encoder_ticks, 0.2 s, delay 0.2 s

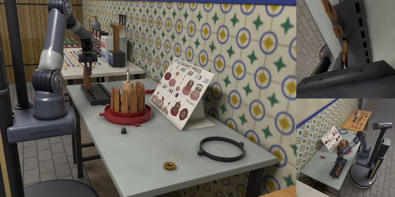R joints -54 31 85 0 64 146, 328 367 153, 0 0 -100, 100 -4 0, 13. Torso joints 429. Base. Camera -16 -1335 587, 38 86 -33, 92 -40 3
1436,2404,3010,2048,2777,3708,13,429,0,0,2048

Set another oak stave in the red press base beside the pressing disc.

1539,2301,3132,2049,2759,3685,7,429,0,0,2048
